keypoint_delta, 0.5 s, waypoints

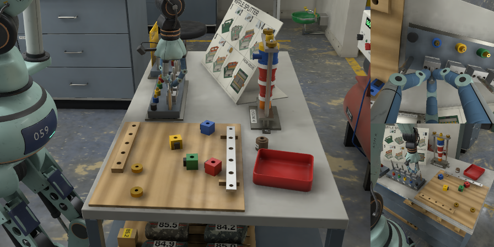R -61 532 1243, -3 100 3, 36 -1 93, 5, tips 0 -12 146, 9 4 146, -9 4 146. Base. Camera 634, -1 48 88, 100 3 0

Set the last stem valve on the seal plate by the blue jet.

R500500500496500491504500509t500495500i504503500m496502500 B500500500
